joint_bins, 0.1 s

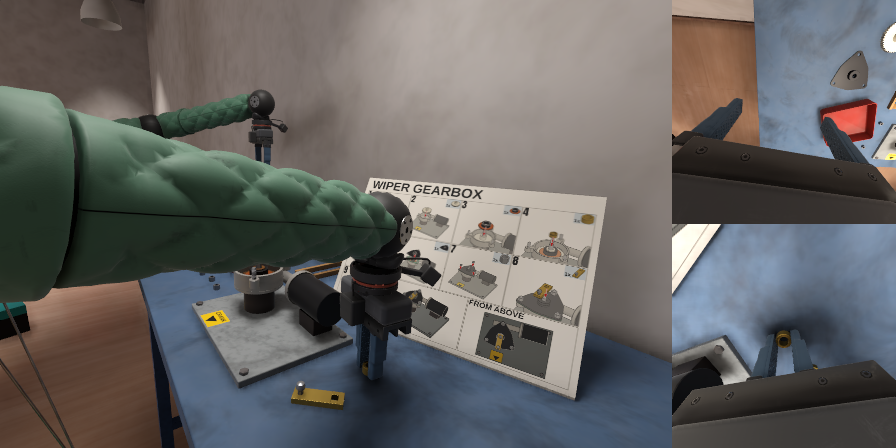R joints 108 68 -117 97 -85 79 -155, 758 -548 881, 0 0 -100, 3 -100 0, 20. L joints 106 48 -91 95 102 -100 48, 809 274 1124, 0 0 -100, 0 -100 0, 110. Torso joints 584. Camera 518 -903 1183, 44 87 -22, 90 -44 3

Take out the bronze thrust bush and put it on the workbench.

128 128 128 127 128 128 128 23 128 128 128 128 128 128 128 255 128
